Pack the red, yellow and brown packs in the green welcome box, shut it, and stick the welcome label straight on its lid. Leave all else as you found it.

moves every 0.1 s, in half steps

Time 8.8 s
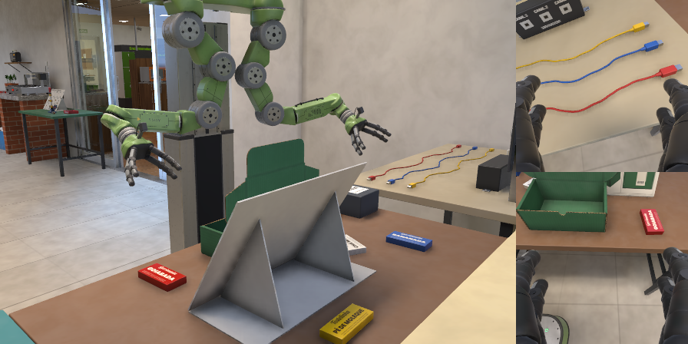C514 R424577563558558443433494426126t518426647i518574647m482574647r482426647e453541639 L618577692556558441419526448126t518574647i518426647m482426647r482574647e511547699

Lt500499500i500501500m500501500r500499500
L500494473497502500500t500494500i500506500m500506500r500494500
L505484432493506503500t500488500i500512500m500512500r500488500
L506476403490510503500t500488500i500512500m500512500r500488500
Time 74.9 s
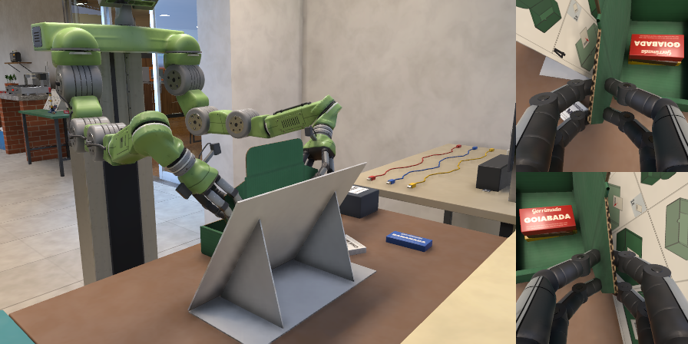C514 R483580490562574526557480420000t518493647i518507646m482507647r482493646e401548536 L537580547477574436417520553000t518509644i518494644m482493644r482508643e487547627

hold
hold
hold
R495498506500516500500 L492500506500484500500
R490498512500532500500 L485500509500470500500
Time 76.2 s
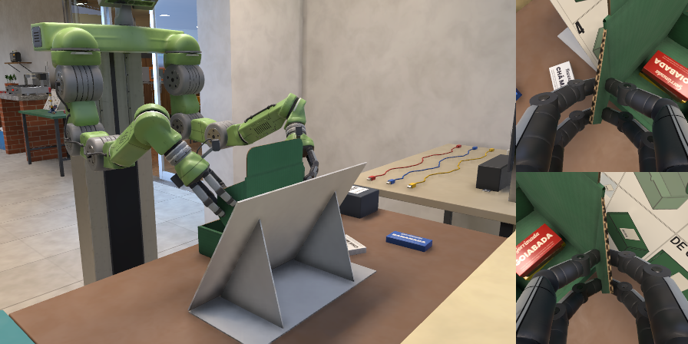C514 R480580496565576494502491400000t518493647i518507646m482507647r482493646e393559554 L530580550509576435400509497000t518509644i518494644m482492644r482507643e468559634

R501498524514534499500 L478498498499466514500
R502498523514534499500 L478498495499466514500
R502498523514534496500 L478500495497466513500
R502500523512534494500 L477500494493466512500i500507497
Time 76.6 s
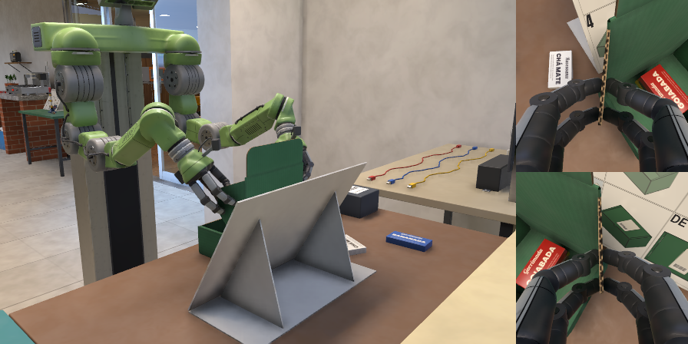C514 R480580500564576485476501403000t518493647i518507646m482506646r482493646e391560560 L527580549518576438404499471000t518509644i518494643m482492644r482507643e462560635

R504500524512532492500 L475500495490466512500
R505500525512532489500 L477500494488468511500
R505502525513530485500 L477502494484468510500r500493497
R504504524510530482500 L477504494481470508500
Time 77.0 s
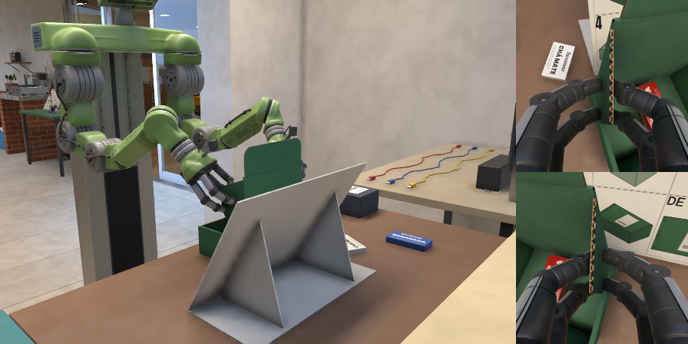C514 R481580504565572477455512412000t518493647i518506646m482506646r482492646e388563567 L523580548527572436414488450000t518509644i518494643m482493643r482508643e455563638

R501508527505528478500m500484493 L474508497478472505500r500492497
R498512527500524474500 L474512500474476500500m500508497
R494516526494516469500 L475516505471484492500
R488518524487508469500 L475520508470490483500r500491496
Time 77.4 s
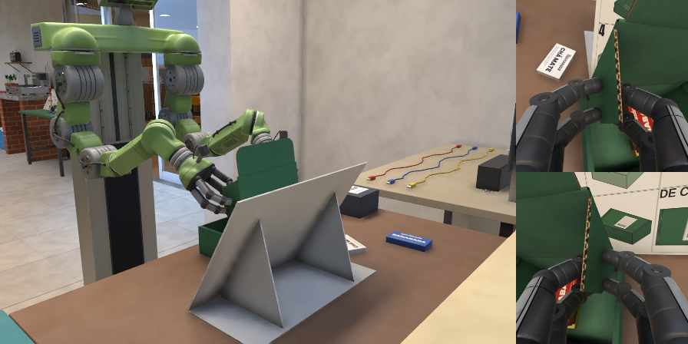C514 R480583508573558465444521419000t518492647i518506646m482506646r482492646e380570576 L518583549539559429422479441000t518509645i518494643m482494643r482508644e446570645

R485522524481500469500 L477524512471498479500
R485526521477496471500m500485494r500517492 L480528515472504474500m500507498
R483530517474494471500 L483530515473506473500
R485530516473492473500t500509495i500488495m500490496r500513494 L485534516474508471500m500506498
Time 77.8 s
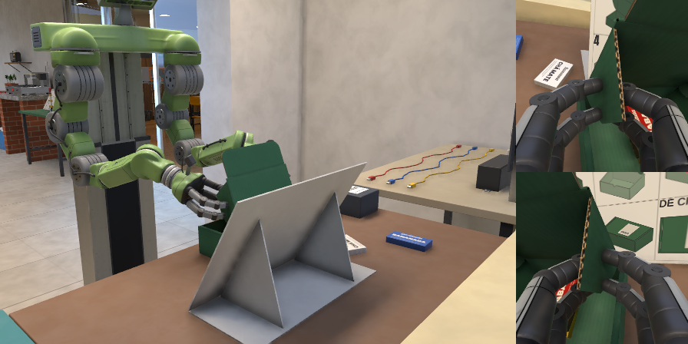C514 R477587512584536459450518415000t518492647i518506646m482505646r482491647e368578585 L515587551546536419418482446000t518509644i518494644m482494643r482509644e436578657

R487532513472490474500t500503499i500496499m500496499r500505498 L487534515476510470500r500490495
R487530510472490477500t500499500i500501500m500501500r500500499 L491534514480508471500
R491520505481494485500t500499500r500499500 L495524509488504480500
R497510503492498494500t500498500i500501500m500502500 L497512503
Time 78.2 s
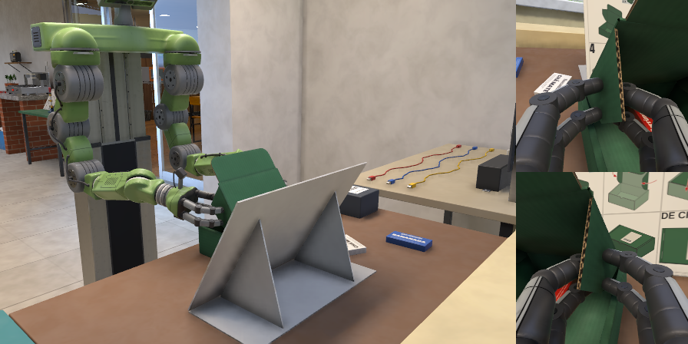C514 R475591513589518459456510411002t518491648i518508646m482507646r482489647e362584591 L513591554547518414413490451000t518509645i518494643m482494643r482509644e430584663

Rt500498500i500502500m500502500r500498500 Lt500495497
Rt500494500i500506500m500506500r500495500
R500500500t500492499i500511500m500512500r500492499
Ri500512500m500513500r500494499
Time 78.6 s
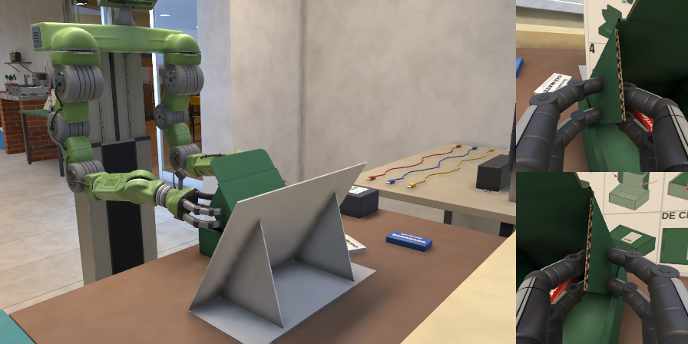C514 R475591513589518459456510411015t518484647i518515646m482515646r482484647e362585591 L513591554547518413413490451000t518509644i518494643m482494643r482509644e430585663

Ri500506500m500511500
Ri500501500m500507500r500499500
Rm500499500
R495498503m500496500
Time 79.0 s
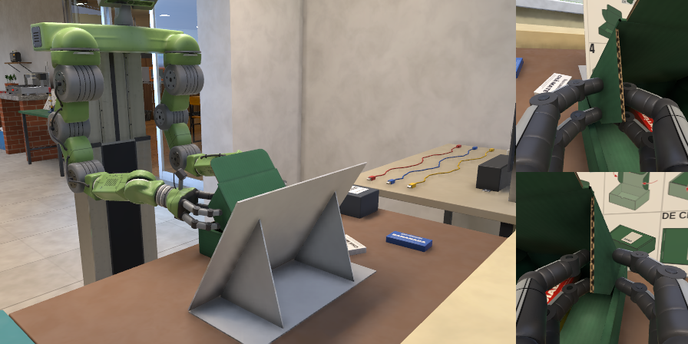C514 R475591513589518459456510411021t518482647i518519646m482522646r482482646e362585591 L513591554547518413413490451000t518509644i518494643m482494643r482509644e430585663

R477492522
R457486543t500496500i500504500m500501500r500496500
R450482552497500503500t500490500i500509500m500508500r500490500
R457478553492498506500t500488500i500512500m500512500r500488500
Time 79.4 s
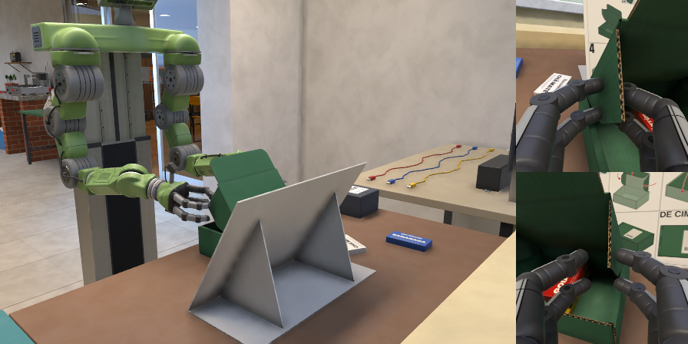C514 R467589522589519458456508410032t518476647i518523646m482523646r482477646e354583597 L513591554547518413413490451000t518510644i518494643m482494643r482508644e430585663

R472472550482494519500r500490500 Lm500506498
R486468545472492531500 Li500506497
R494462542467490537500e483484496 Lr500489494
R496462540463490539500e490496487
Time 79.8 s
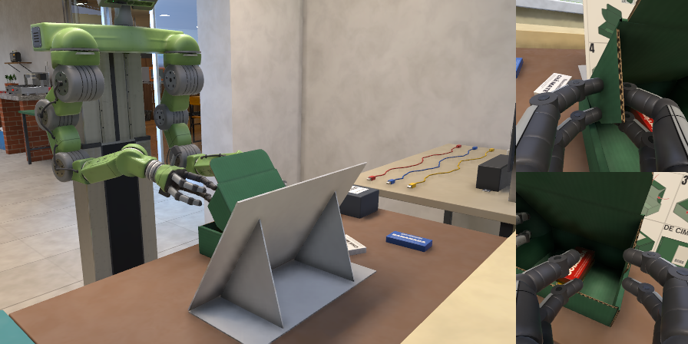C514 R464582532586531458463480409045t518469647i518531646m482531646r482469646e348578600 L513591554547518413413490451000t518510644i518494643m482494643r482508644e430585663

R496462540461490541500e495496481 Li500506498r500489495
R498460540463490542500e506498474
R504456537463490542500e524500468 Lm500506498
R507456532463488542500e537498468
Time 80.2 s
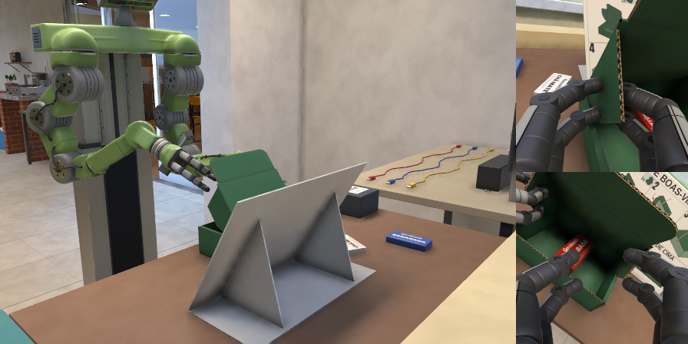C514 R464574539577543454481446418045t518469647i518531646m482531646r482469646e349578595 L513591554547518413413490451000t518509644i518494644m482493643r482508644e430585663

R514456527466486542500e552494468
R521456522467484540500e564486472 Le500500500
R527458514471484538500
R533456507474484538500
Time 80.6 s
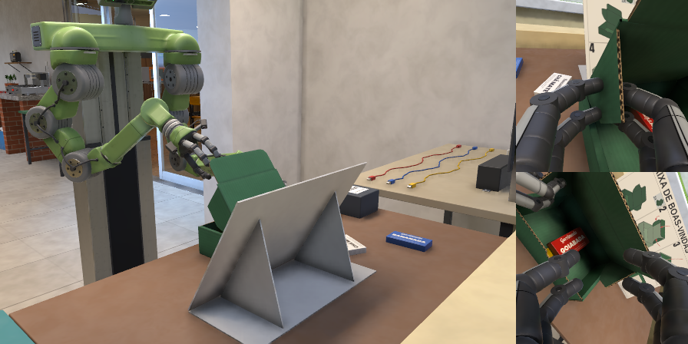C514 R468565543568554450508427432045t518469647i518531646m482531646r482469646e361575589 L513591554547518413413490451000t518509644i518494643m482493643r482508644e430585663

R541452500474482538500 Lr500489494
R549450496474480538500
R552448493474480541500
R549448494476480539500
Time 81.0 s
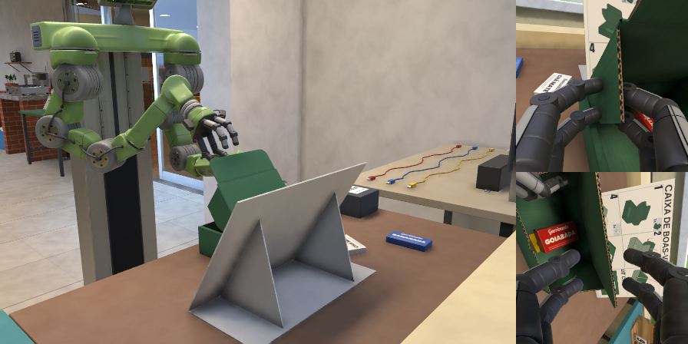C514 R479555542558563448539422451045t518469647i518531646m482531646r482469646e382567585 L513591554547518414413490451000t518509644i518494643m482493643r482508644e430585663

R529466496485486524500
R510486498 Lt500494497
hold
hold
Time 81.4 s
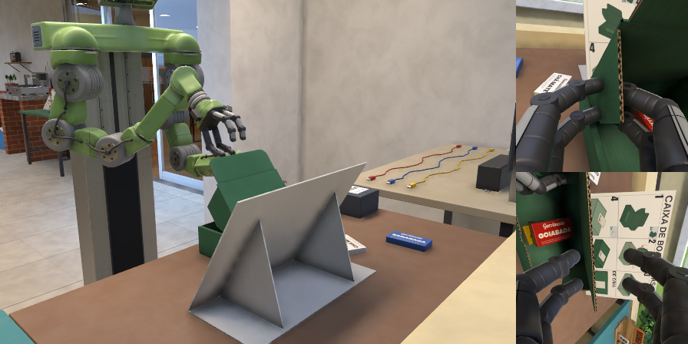C514 R481552542556565448547424456045t518469647i518531646m482531646r482469646e390562584 L513591554547518413413490451000t518510644i518494644m482493643r482508644e430585663

R497500500
Lm500506498
hold
R497502500
hold
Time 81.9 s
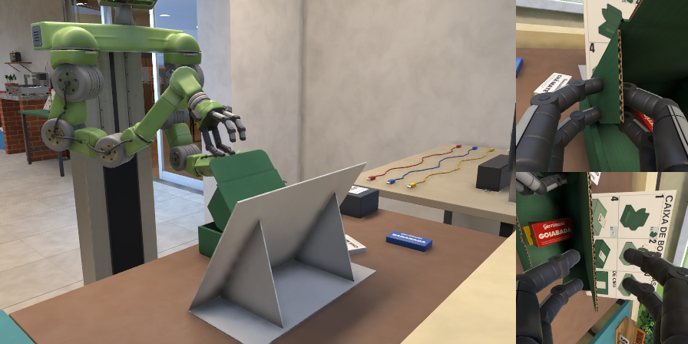C514 R481552542556565448547424456045t518469647i518531646m482531646r482469646e389562584 L513591554547518413413490451000t518510644i518494643m482493643r482508644e430585663

hold
hold
R499526494 Lt500488494i500514493m500514494r500481489
R502552488500498500500 Lt500482490i500522487m500522488r500474483
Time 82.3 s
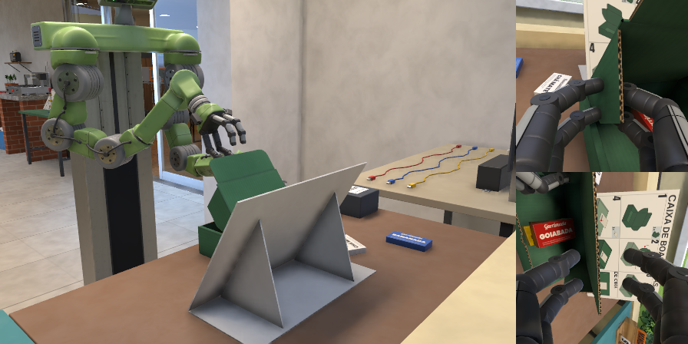C514 R482556541556565448547424456045t518469647i518531646m482531646r482469646e388563584 L513591554547518413413490451000t518509644i518495643m482493643r482507643e430585663

R503558487 Lm500523488r500473483
R505550491 Lt500482490i500522487m500523487
R495542503495500496500 Lr500474483
R480538515492500494500
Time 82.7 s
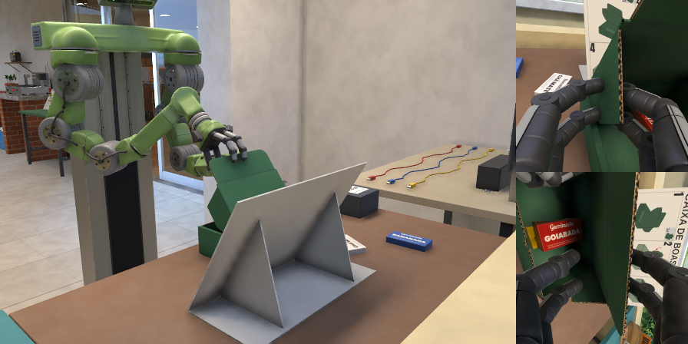C514 R482566540557563447546422457046t518469647i518531646m482531646r482469646e384569585 L513592554547519414413491451000t518509644i518495643m482493643r482507643e430585663

R474540523490500490500
R474548523489500488500
R479556519487500487500i500497500m500498500
R484560513487500487500i500494500m500495500
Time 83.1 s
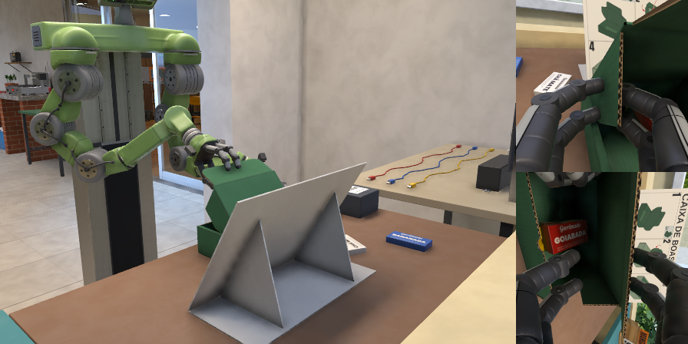C514 R477575544563552442538415464051t518469647i518537647m482536647r482469646e371575588 L513592554547518413413491451000t518509644i518496643m482493643r482506643e430585663

R492558506490500490500i500492500m500493500
R498552499494500495500i500491500m500492500
R503540497497500497500i500490499m500491499
R500522500500500500500t500496500i500494499m500494499r500496500
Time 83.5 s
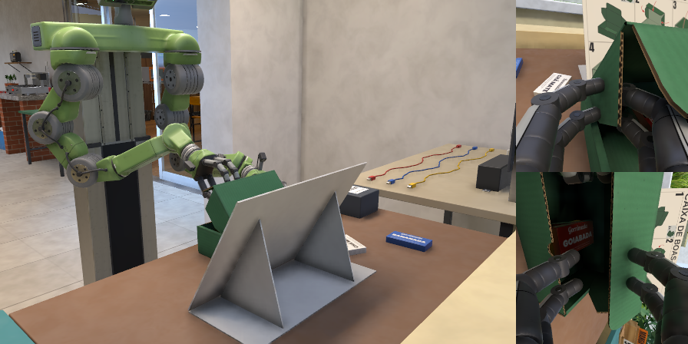C514 R477583544565546440534411468049t518469647i518535647m482535647r482469646e364579589 L513592553547518413413491451000t518509644i518496643m482493643r482506643e430585663

R494474508506500508500m500494499
R490424512511500514500
R498394512514500514500
R511388506513500513500i500499500m500499500
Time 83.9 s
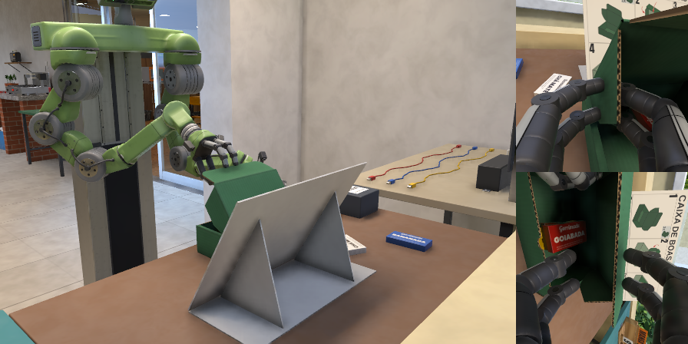C514 R477568546561556444541417462049t518465647i518530646m482531646r482465646e371575588 L513591553547518414413491451000t518509644i518496643m482493643r482506643e430585662

R523392501510500510500i500503500m500503500
R531406497510500510500i500504500m500504500
R551446488508500509500i500504500 Li500520488
R566490479505500507500 Lt500486493i500516492m500518491r500480488
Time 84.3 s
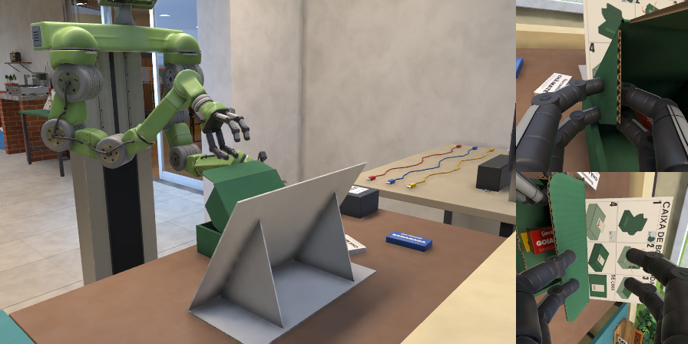C514 R486553544557563447546423457052t518465647i518534646m482534646r482465646e390563585 L513591553547519414413491451000t518509644i518496643m482493643r482506643e430585662

R548528485 Lt500495498i500506498m500507498r500493497
R518544497502500501500 Lt500501500i500499500m500499500r500501500
R499534504 Lt500501500i500499500r500501500
Lt500501500i500498500m500498500r500501500
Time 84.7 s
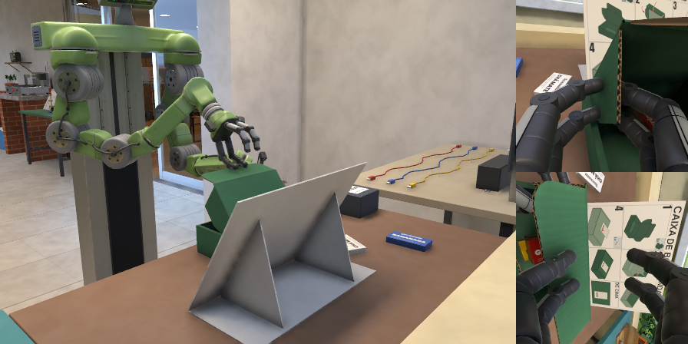C514 R490560543556565448548424456053t518465647i518535646m482534646r482466646e393563584 L513592554547519413413490451001t518511645i518494644m482491643r482509644e430585663

R497502500 Lt500502500i500498500m500498500r500502500
Lt500503500i500497500m500497500r500503500
Lm500497500
Li500495500r500503500
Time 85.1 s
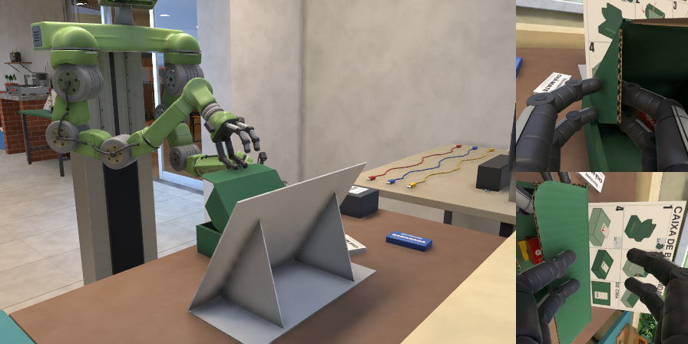C514 R490560543556565448548424456053t518465647i518535646m482534646r482466646e393564584 L513592554546519413413490451007t518514645i518491644m482488643r482511644e430585663

Lt500503501i500493502m500496502r500505502
Rr500498500 L498498499t500504501i500492502m500495502r500506502
Li500493502m500495502
Lt500503501m500496501r500504501
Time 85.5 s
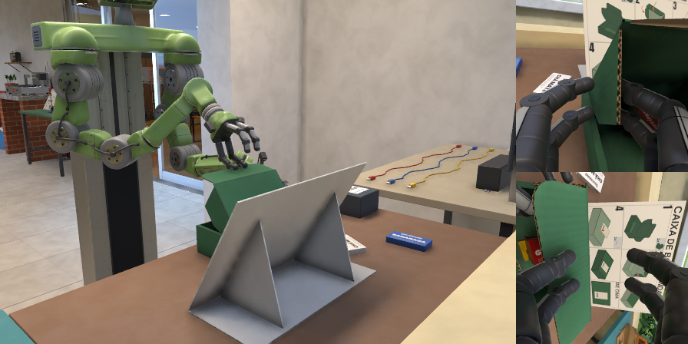C514 R490560543556565448548424456053t518465647i518535646m482534646r482466646e393564584 L513592553546518413413490451019t518518646i518483645m482484645r482517646e430585662

Li500497501m500497501
Rr500498501
L490496510507500498500
L476492527521500494500
L459486544533500498500
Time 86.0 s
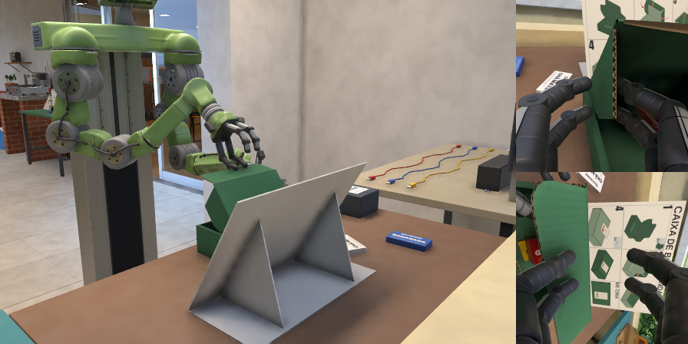C514 R490560543556565448548424456053t518465647i518535646m482534646r482464647e393564584 L511591556547523415413495451022t518519646i518481646m482481646r482518646e428583664

L447480555538496510500
L450480555539488522500
L462484549539478524500
Rr500500499 L490490544537474525500
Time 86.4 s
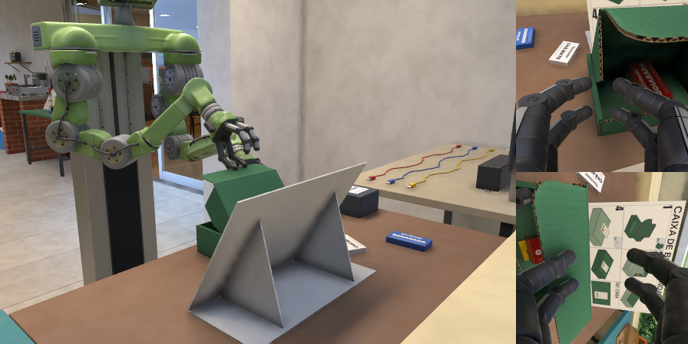C514 R490560543556565448547424456053t518465647i518535646m482534646r482464647e393564584 L502589567548551429417500444022t518519646i518481646m482481646r482518646e424575670

L527492540531474525500
R500500500 L562494535528476526500
L589498526527478524500
L593504506520504516500t500506500i500494500m500494500r500507500
